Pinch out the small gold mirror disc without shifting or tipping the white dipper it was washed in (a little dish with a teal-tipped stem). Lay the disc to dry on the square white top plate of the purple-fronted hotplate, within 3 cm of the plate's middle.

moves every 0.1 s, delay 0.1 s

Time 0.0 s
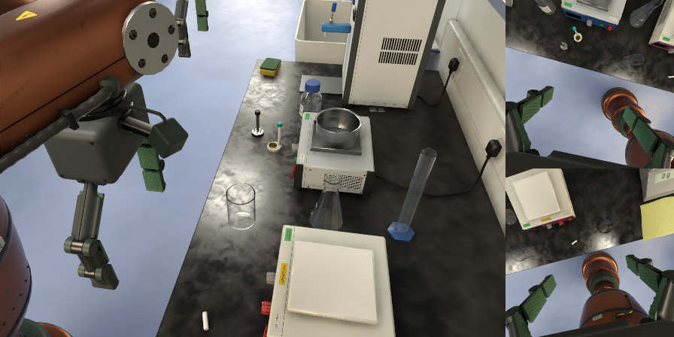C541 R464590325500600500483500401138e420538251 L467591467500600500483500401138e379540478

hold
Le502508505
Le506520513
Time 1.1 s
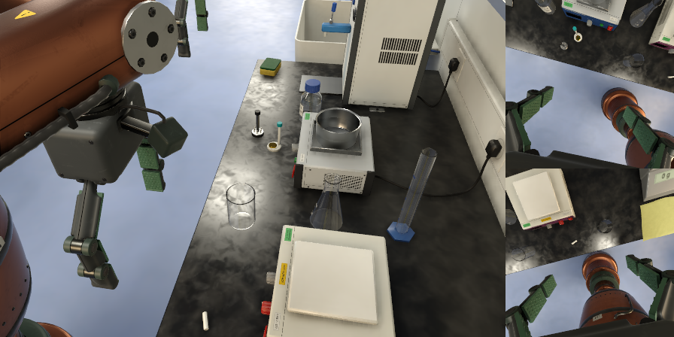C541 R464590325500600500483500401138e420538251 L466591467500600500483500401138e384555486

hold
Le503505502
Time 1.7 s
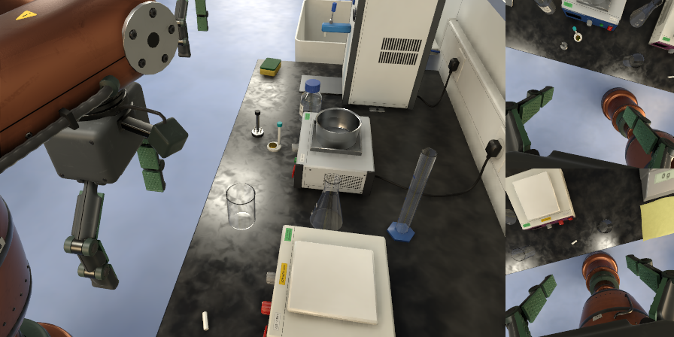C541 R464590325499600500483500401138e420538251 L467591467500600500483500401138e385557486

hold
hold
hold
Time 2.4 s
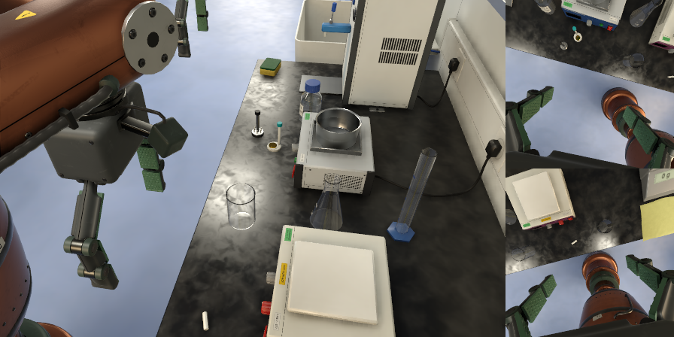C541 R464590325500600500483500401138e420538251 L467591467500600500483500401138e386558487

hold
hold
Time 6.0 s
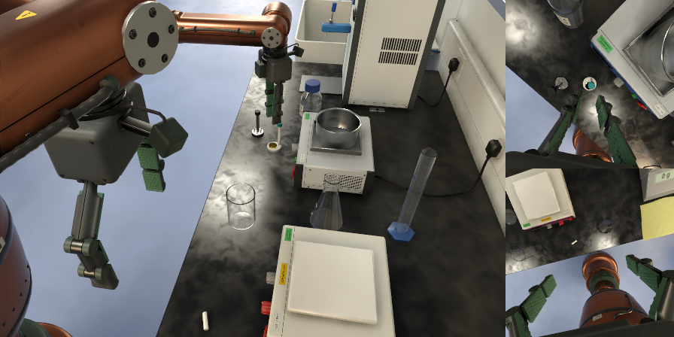C541 R464590325499600500483500401138e420538251 L515653486500600500536500407030e425586475

L500532501
L499549501
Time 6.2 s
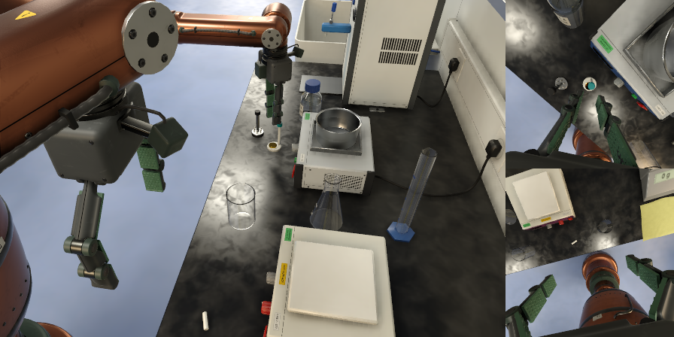C541 R464590325500600500483500401138e420538251 L515654487500600500536500407030e425587475

L500554501500501500500
L499548500
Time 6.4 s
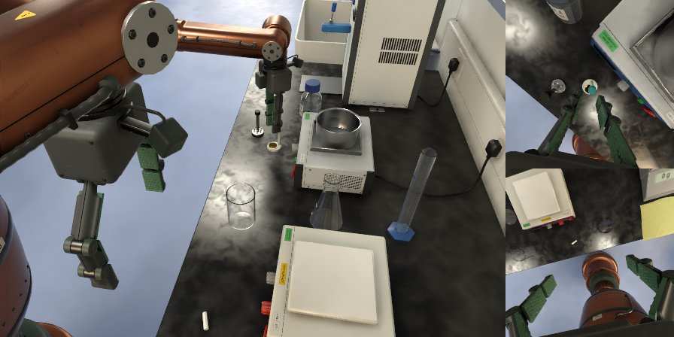C541 R464590325500600500483500401138e420538251 L515663487500600500536500407030e426590474

L499537500
L499525499
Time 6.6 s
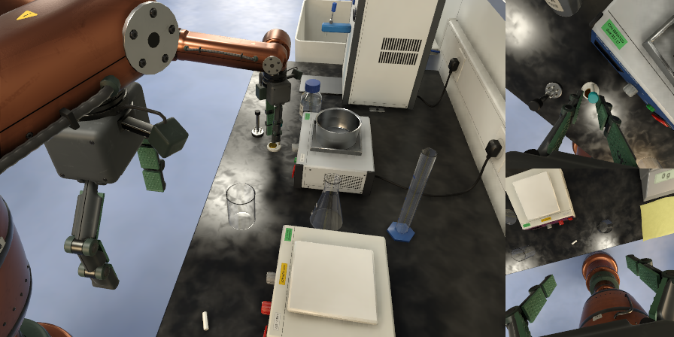C541 R464590325500600500483500401138e420538251 L515671487499600500536500407030e426594474

L500516500
L500509500
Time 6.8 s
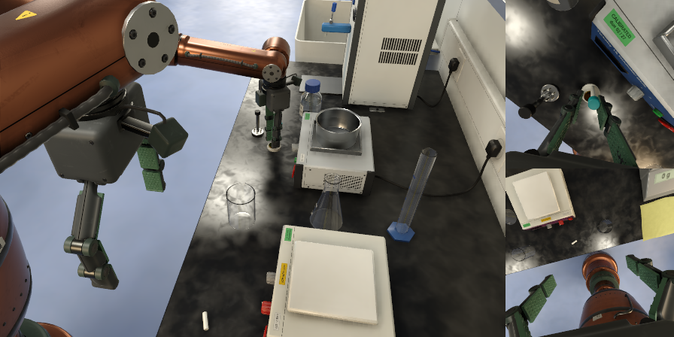C541 R464590325500600500483500401138e420538251 L514675487500600500536500407030e427596474

hold
hold
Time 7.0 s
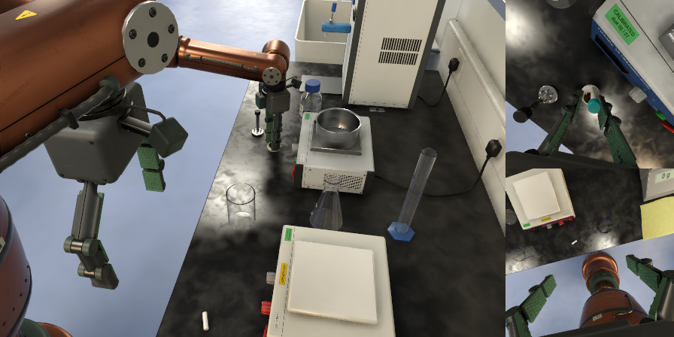C541 R464590325500600500483500401138e420538251 L515677487500600500536500407030e427597474

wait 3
L500501500
hold
hold
L500501500500500500490
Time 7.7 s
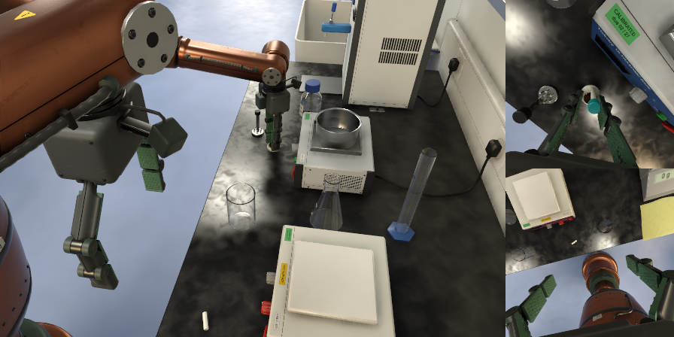C541 R464590325500600500483500401138e420538251 L515677487500600500536500407030e427597474

hold
hold
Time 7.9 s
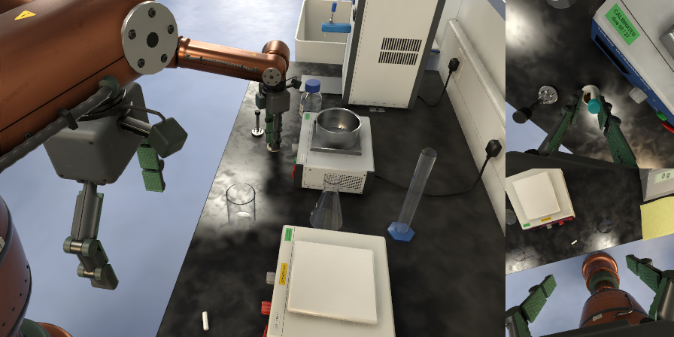C541 R464590325500600500483500401138e420538251 L515677487500600500536500407027e427597474

hold
hold
L500501499500500500495
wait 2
L499498499e499496501
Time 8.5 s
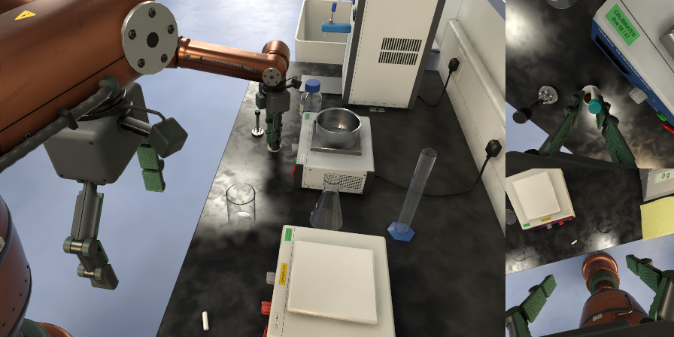C541 R464590325500600500483500401138e420538251 L515677487500600500536500407024e427597473

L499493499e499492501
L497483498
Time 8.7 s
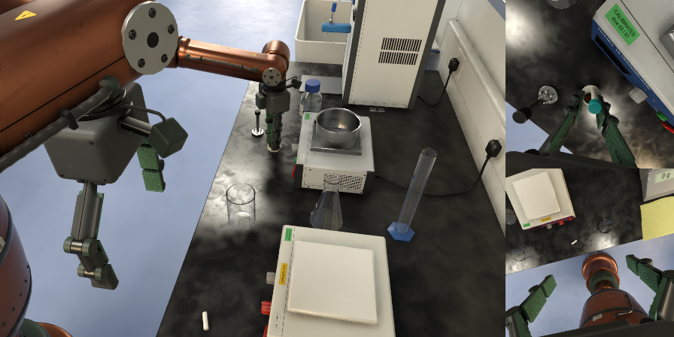C541 R464590325499600500483500401138e420538251 L515677487500600500536500407024e427597473

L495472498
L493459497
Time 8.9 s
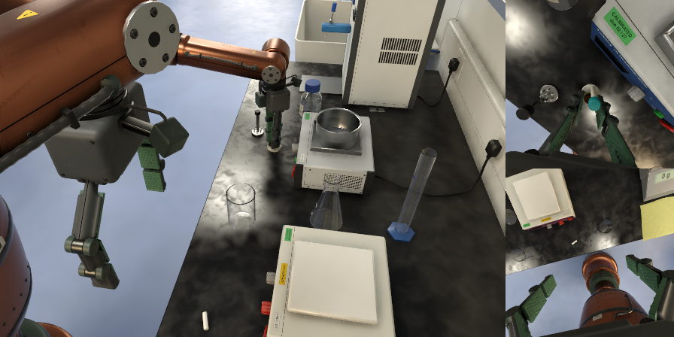C541 R464590325499600500483500401138e420538251 L514674487500600500536500407024e426595474

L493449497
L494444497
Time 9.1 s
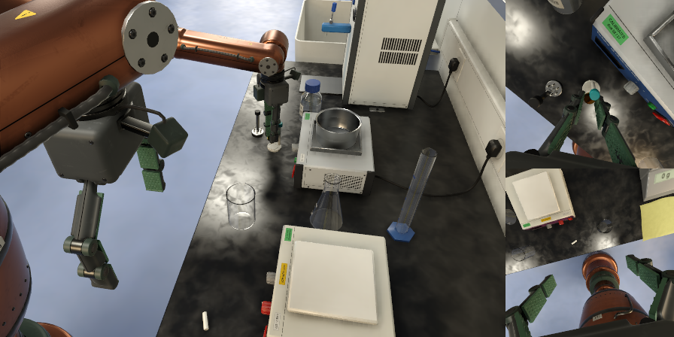C541 R464590325499600500483500401138e420538251 L513668486500600500536500407024e425592475

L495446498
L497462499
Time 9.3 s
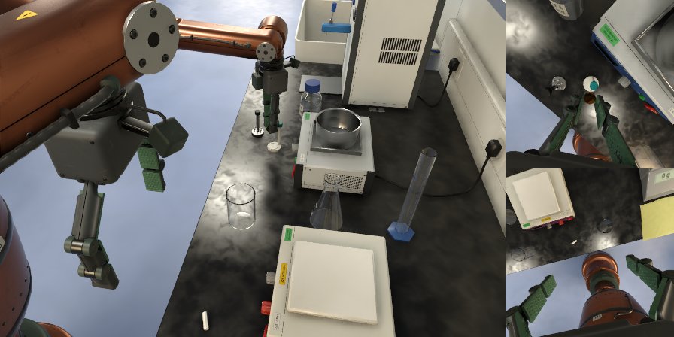C541 R464590325499600500483500401138e420538251 L512658486500600500536500407024e423588477

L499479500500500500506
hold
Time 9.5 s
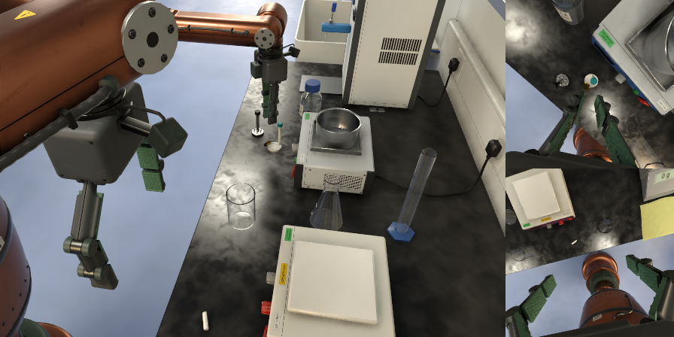C541 R464590325499600500483500401138e420538251 L512652486500600500536500407022e422585477

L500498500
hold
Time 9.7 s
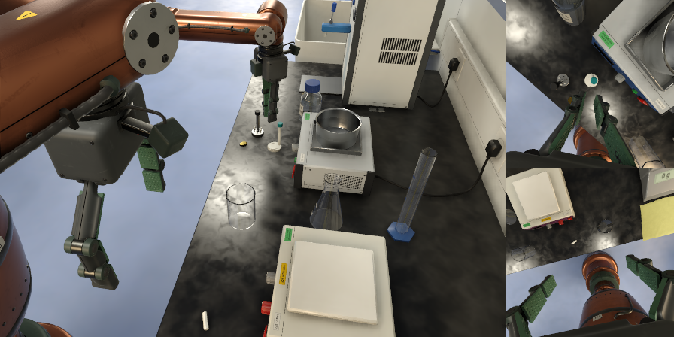C541 R464590325499600500483500401138e420538251 L512651486500600500536500407020e422585477

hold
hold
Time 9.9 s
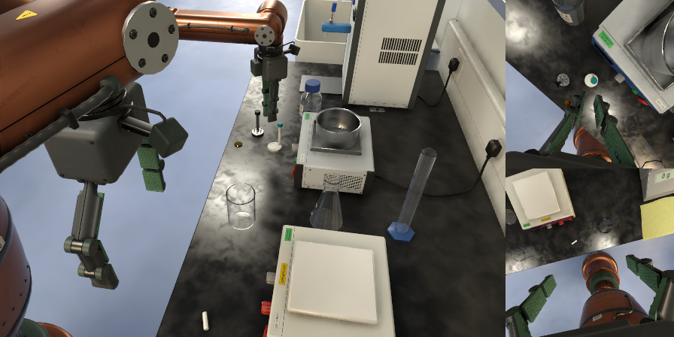C541 R464590325499600500483500401138e420538251 L512651486500600500536500407020e422585477

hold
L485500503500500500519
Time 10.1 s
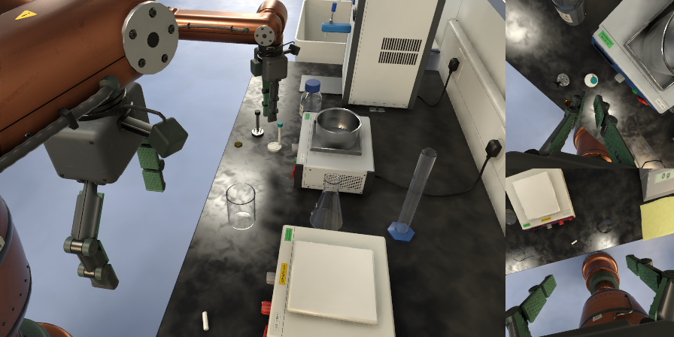C541 R464590325499600500483500401138e420538251 L512651486500600500536500407020e422585477

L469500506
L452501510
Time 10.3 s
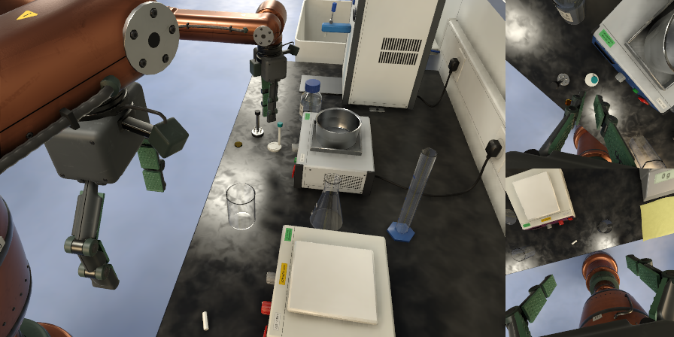C541 R464590325499600500483500401138e420538251 L510651486500600500536500407023e421585477

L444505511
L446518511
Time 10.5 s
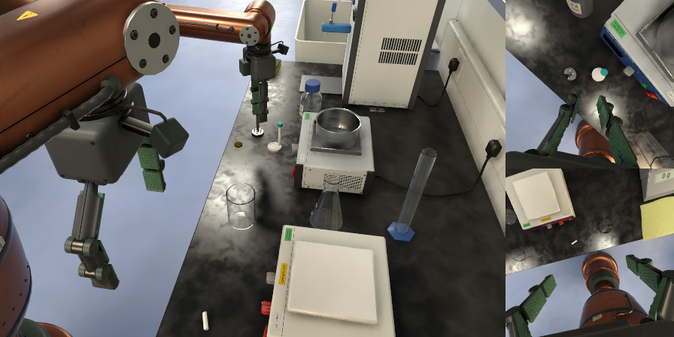C541 R464590325499600500483500401138e420538251 L502651488501600501536500407039e414582482

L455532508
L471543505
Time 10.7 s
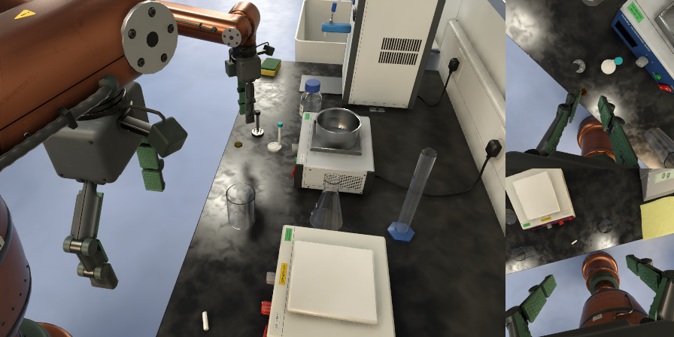C541 R464590325499600500483500401138e420538251 L493654490501600501536500407039e405577486

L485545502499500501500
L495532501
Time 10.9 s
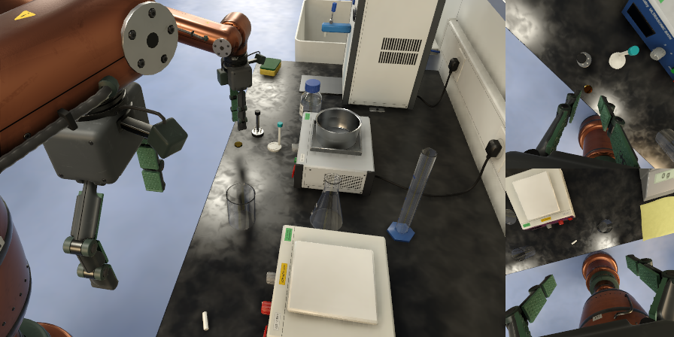C541 R464590325499600500483500401138e420538251 L489662491501600500536500407039e401576487

L498517500
hold
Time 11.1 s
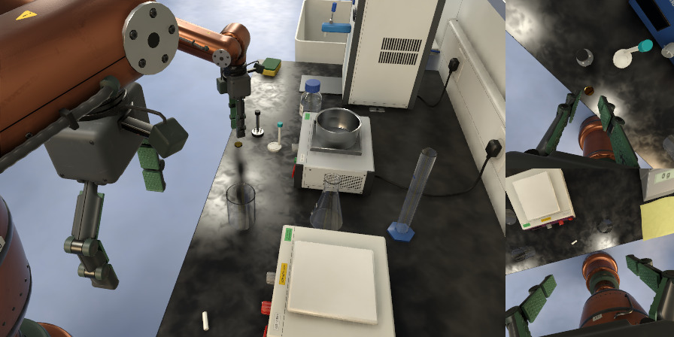C541 R464590325499600500483500401138e420538251 L488667491500600500536500407039e401578488

hold
hold
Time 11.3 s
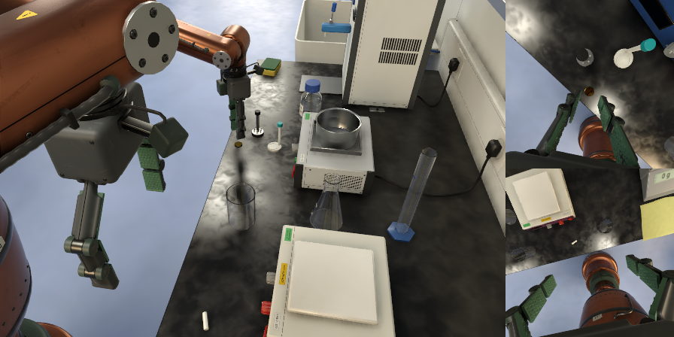C541 R464590325500600500483500401138e420538251 L488668491500600500536500407039e401578488

L500500500
L500506500500500500496
L500517500
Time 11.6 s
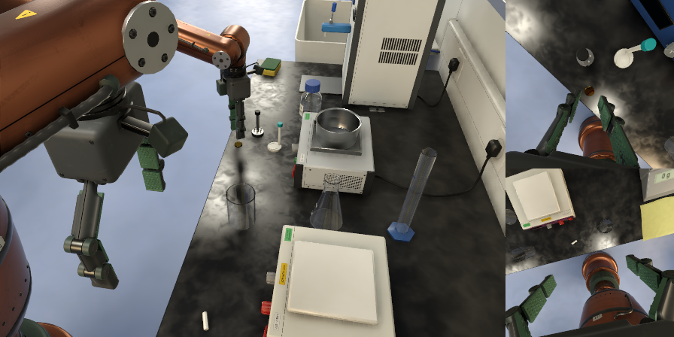C541 R464590325500600500483500401138e420538251 L488668491500600500536500407039e401578488

L499525500
L499528500
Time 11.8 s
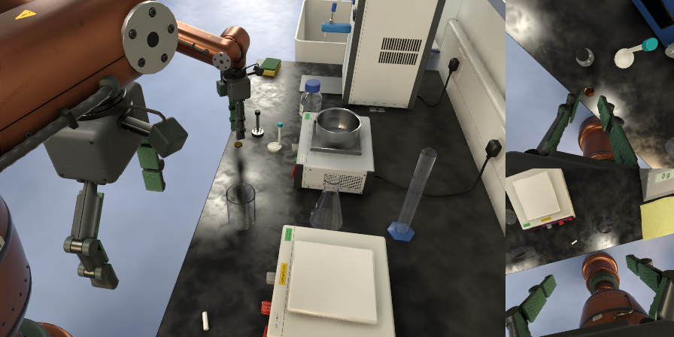C541 R464590325500600500483500401138e420538251 L488670491500600500536500407036e401579488

L500523500
L500516500
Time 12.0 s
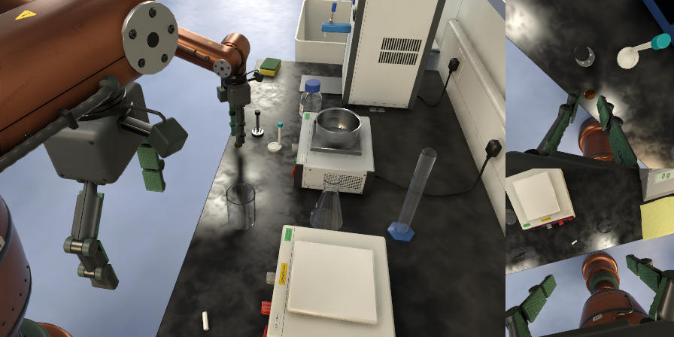C541 R464590325500600500483500401138e420538251 L488675491500600500536500407035e402581488

L500509500
hold
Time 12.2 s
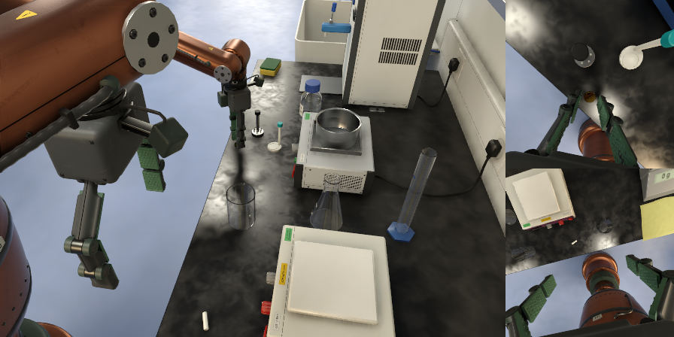C541 R464590325500600500483500401138e420538251 L488678491500600500536500407035e403582488

hold
hold
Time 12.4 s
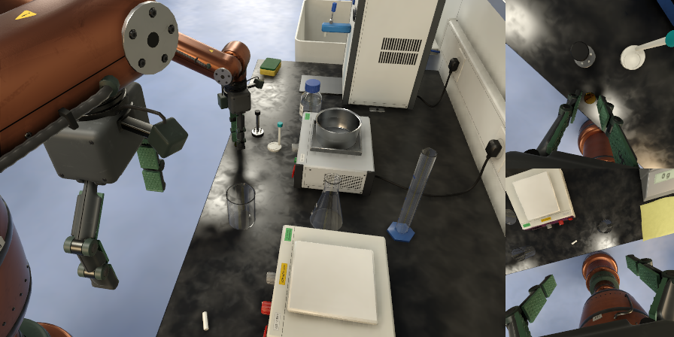C541 R464590325500600500483500401138e420538251 L488679491500600500536500407035e403583488

hold
L500500499500500500485
hold
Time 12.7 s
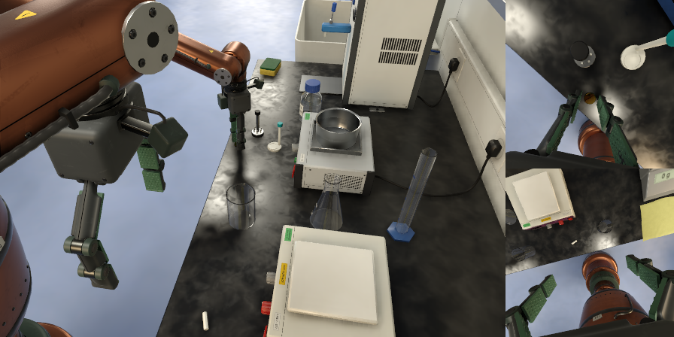C541 R464590325500600500483500401138e420538251 L488679491500600500536500407035e403583488

hold
hold
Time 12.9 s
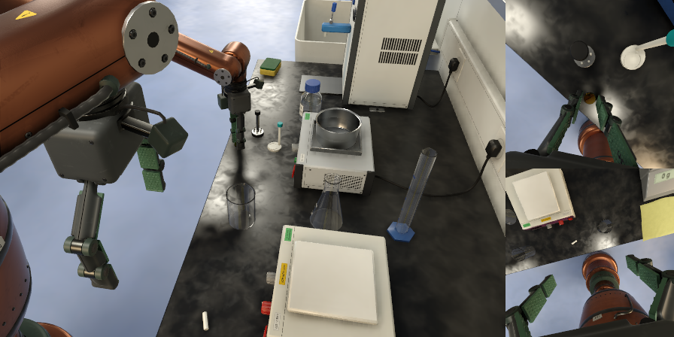C541 R464590325500600500483500401138e420538251 L488679491500600500536500407028e403583488

hold
hold
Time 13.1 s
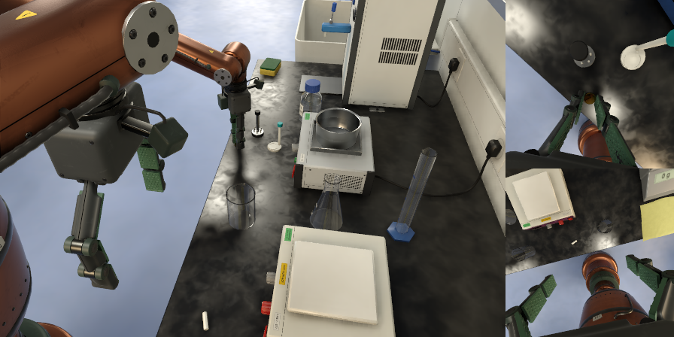C541 R464590325499600500483500401138e420538251 L488679491500600500536500407024e403583488

L499499500500500500494
hold
hold
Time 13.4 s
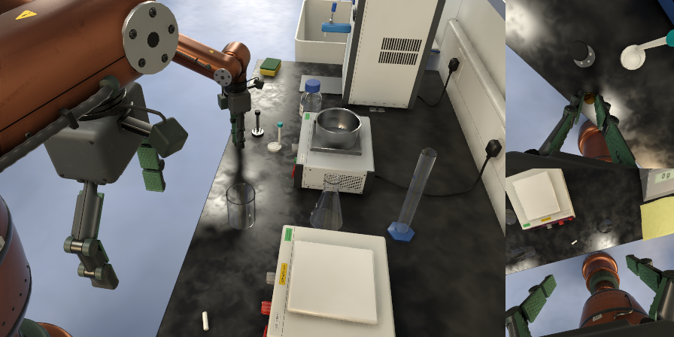C541 R464590325499600500483500401138e420538251 L488679491500600500536500407024e403583488

hold
hold
L500491500
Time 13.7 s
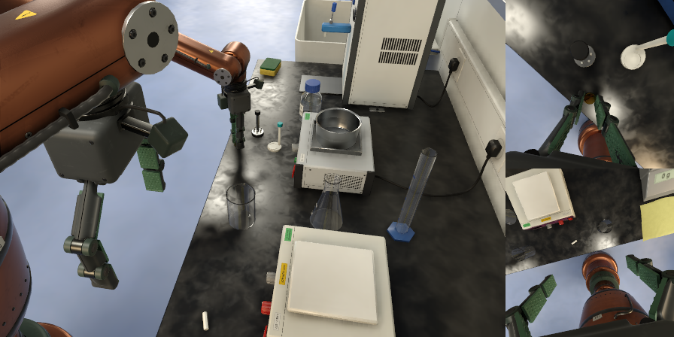C541 R464590325499600500483500401138e420538251 L488679491500600500536500407024e403583488

L500481500
L500465500
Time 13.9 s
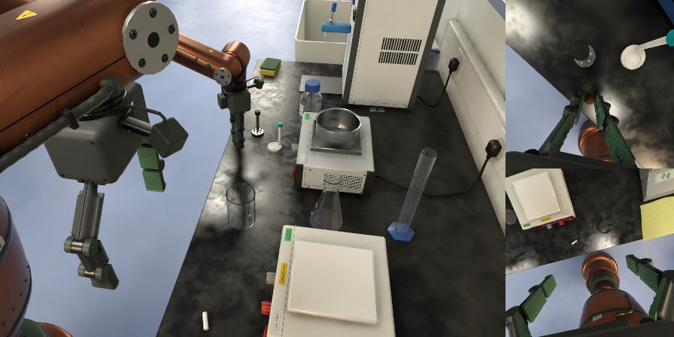C541 R464590325499600500483500401138e420538251 L488678491500600500536500407024e403583488

L499453499
L500446500
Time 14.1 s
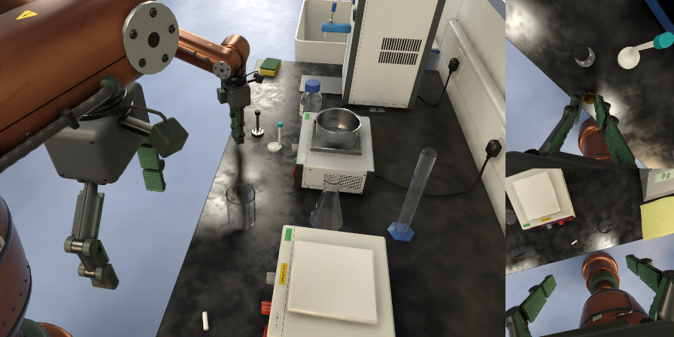C541 R464590325499600500483500401138e420538251 L488673491500600500536500407024e402581488

L500449499
L500464500
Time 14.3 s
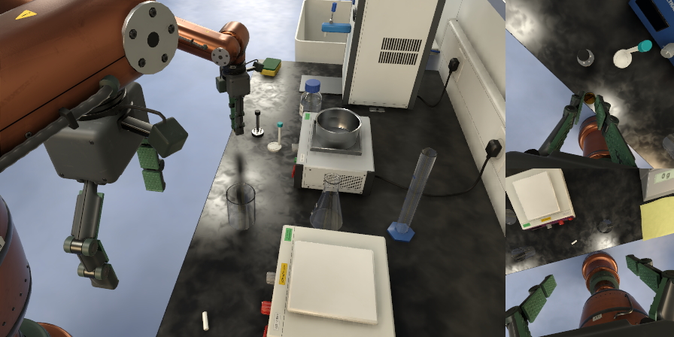C541 R464590325499600500483500401138e420538251 L488663491501600500536500407024e400577488

L499481500
hold
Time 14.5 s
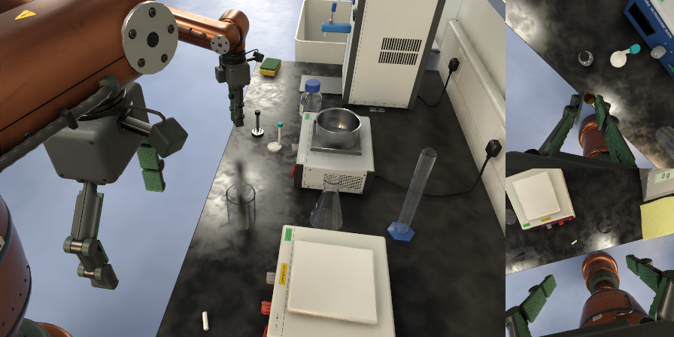C541 R464590325499600500483500401138e420538251 L488657491500600500536500407024e399575488

hold
hold
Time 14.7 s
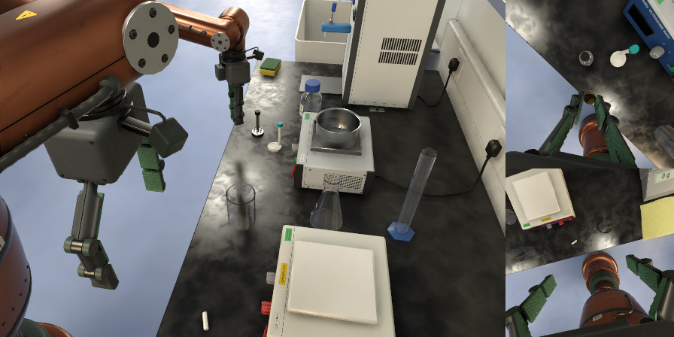C541 R464590325499600500483500401138e420538251 L488657491500600500536500407024e399574488

L503484491
L507469481
L512454469e507490495
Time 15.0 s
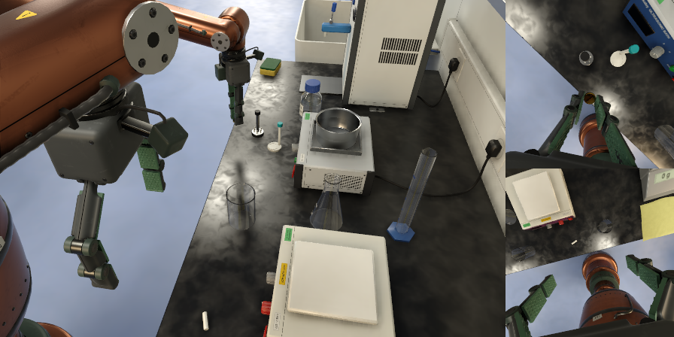C541 R464590325499600500483500401138e420538251 L488656491500600500536500407024e399574488

L514450461e513494494
L518455451
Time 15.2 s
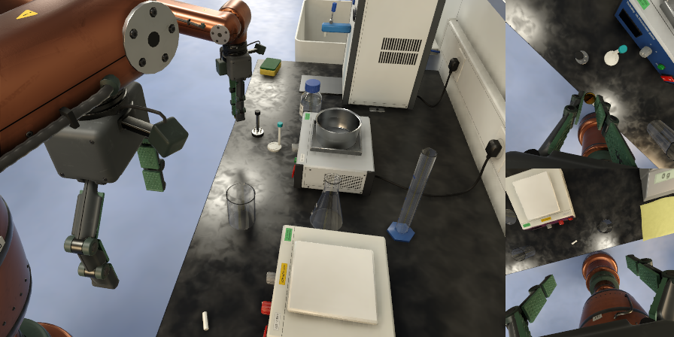C541 R464590325499600500483500401138e420538251 L489649487500600500536500407024e400573487

L520465444
L523479438
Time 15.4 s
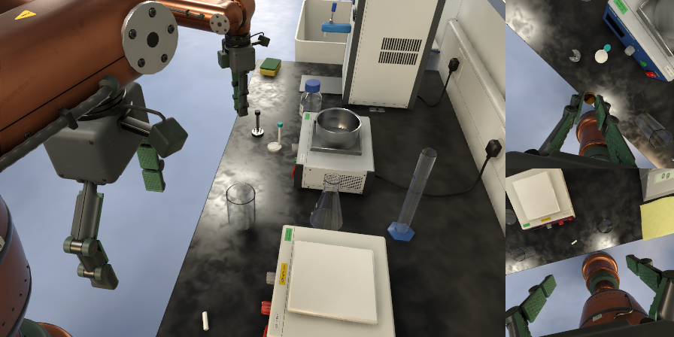C541 R464590325500600500483500401138e420538251 L492641479500600500536500407024e402572486

L524489434
L524496432
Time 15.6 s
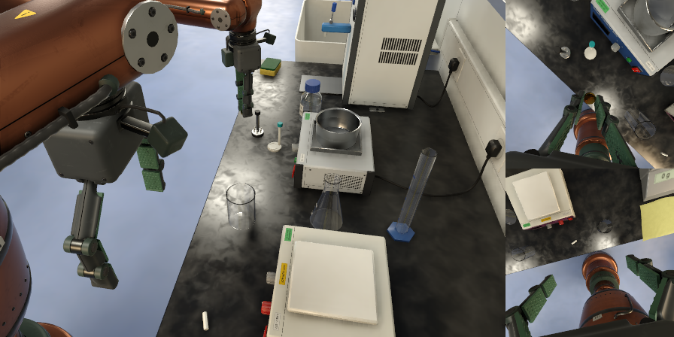C541 R464590325500600500483500401138e420538251 L495636470500600500536500407024e407574484

L524498432
L525499432
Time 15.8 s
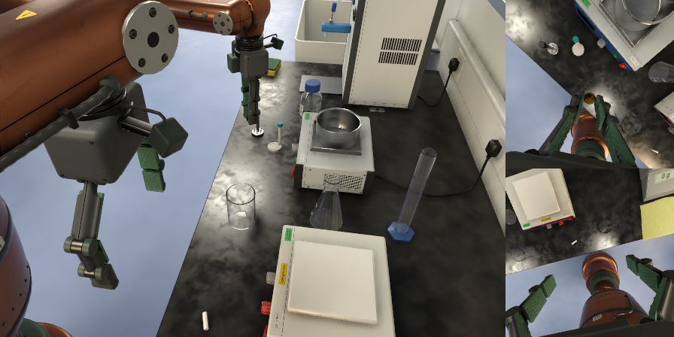C541 R464590325500600500483500401138e420538251 L499636458500600500536500407024e413577482

L525499432e542513473
L525500432e543511469
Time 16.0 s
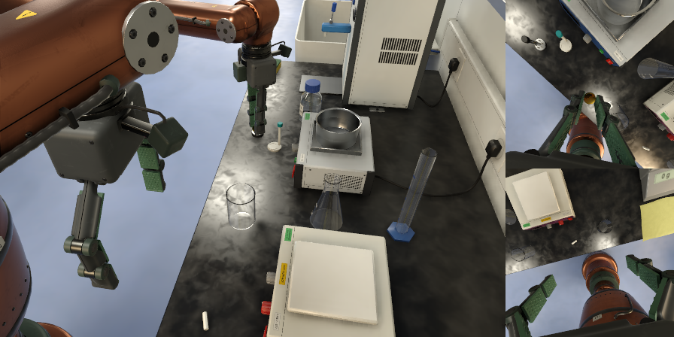C541 R464590325500600500483500401138e420538251 L503635447500600500536500407024e420579478

L525500432e542509466
L525500432
